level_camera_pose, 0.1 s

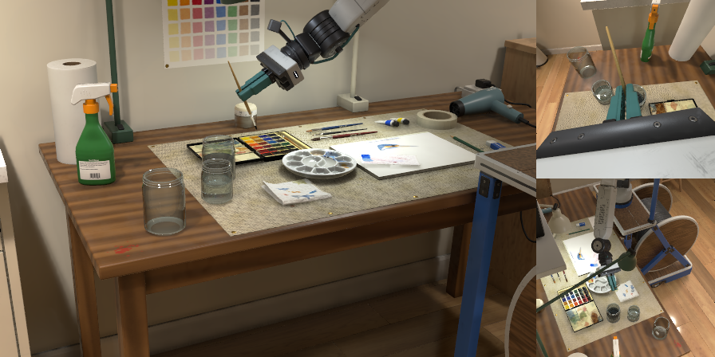R -47 389 1437, -80 52 -31, -45 -16 88, 5. Camera 1332, 1 38 93, 100 -1 0
R488597609420552469455484588005

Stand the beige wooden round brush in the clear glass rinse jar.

R480596610416545471464493593000
